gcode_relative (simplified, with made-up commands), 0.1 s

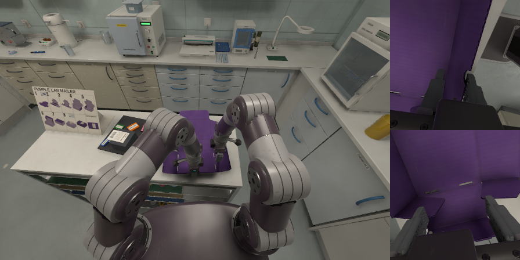R 438 -160 97, 8 -1 -100, 100 -6 8, 90. L 350 -24 64, 0 -1 -100, -100 2 0, 32. Base. Camera 18 -6 815, 63 -4 -77, -7 -100 0

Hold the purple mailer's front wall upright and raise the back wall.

T1 G91 G1 X0.0 Y0.0 Z0.0 A0.0 B0.0 C0.0 S90.2
T2 G91 G1 X-0.5 Y0.3 Z-0.3 A0.1 B0.1 C0.0 S5.5
